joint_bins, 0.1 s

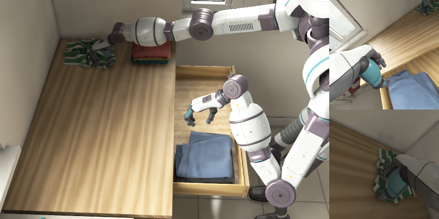R joints 86 15 -2 11 -1 -41 15, 1006 -481 136, 0 0 -100, 91 -42 0, 61, tips 21 17 153, 30 98 154, 6 98 154. L joints 37 25 -29 142 11 -111 40, 510 106 319, 0 0 -100, -100 0 0, 45, tips 22 -25 153, 30 -91 154, 6 -91 155. Torso joints 496. Base. Camera 681 1231 1618, -1 -67 -74, -100 1 1

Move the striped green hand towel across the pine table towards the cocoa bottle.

128 128 128 128 128 128 128 96 128 135 127 128 124 127 128 126 127 128 128 128 128 128 128 128 97 128 128 128 128 128 128 128 128 128 128 128 128 128
